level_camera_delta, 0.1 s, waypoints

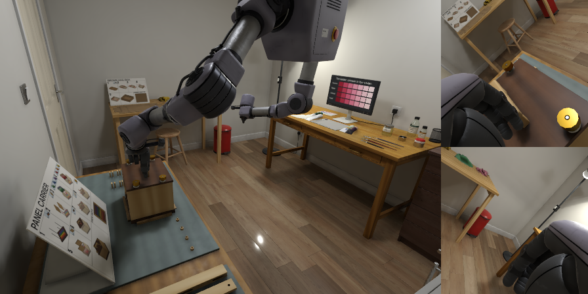R 156 438 1478, 5 95 32, 7 -32 94, 12, tips 15 34 124, 22 60 125, 5 61 126, -11 40 66, -27 38 60. L -271 444 797, 0 100 0, 26 0 -97, 33, tips 17 -23 124, 23 -72 125, 5 -70 125, -12 -41 60, -28 -39 53. Base. Camera 669, 1 39 92, 100 -2 0

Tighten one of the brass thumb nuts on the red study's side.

R500499500499500500501t500500500i500500500m500499500r500500499l500500500 L540500520500499500502t500501500i500499500m500499500r500501505l500501504 B500500500
